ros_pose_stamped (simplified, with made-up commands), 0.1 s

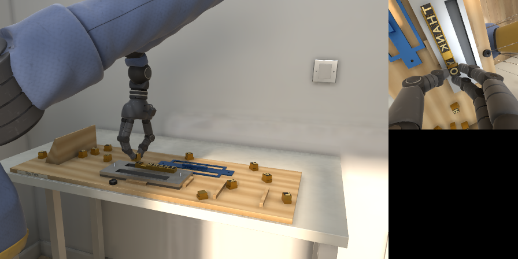R 657 -69 80, -18 -2 -98, -92 35 16, 9, tips 0 -19 176, 15 19 178, -15 7 177. Base. Camera -232 -723 447, 87 43 -26, 44 -90 1
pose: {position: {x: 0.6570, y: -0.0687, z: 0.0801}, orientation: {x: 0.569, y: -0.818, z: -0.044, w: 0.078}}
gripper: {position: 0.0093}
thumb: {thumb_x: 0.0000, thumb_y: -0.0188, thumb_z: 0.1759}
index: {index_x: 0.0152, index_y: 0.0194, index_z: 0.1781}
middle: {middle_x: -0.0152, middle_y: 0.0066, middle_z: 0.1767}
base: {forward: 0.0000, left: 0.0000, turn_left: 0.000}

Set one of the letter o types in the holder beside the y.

pose: {position: {x: 0.6549, y: -0.0594, z: 0.0730}, orientation: {x: 0.596, y: -0.797, z: -0.046, w: 0.080}}
gripper: {position: 0.0000}
thumb: {thumb_x: 0.0000, thumb_y: -0.0155, thumb_z: 0.1747}
index: {index_x: 0.0152, index_y: 0.0155, index_z: 0.1767}
middle: {middle_x: -0.0152, middle_y: 0.0069, middle_z: 0.1767}
base: {forward: 0.0000, left: 0.0001, turn_left: 0.001}
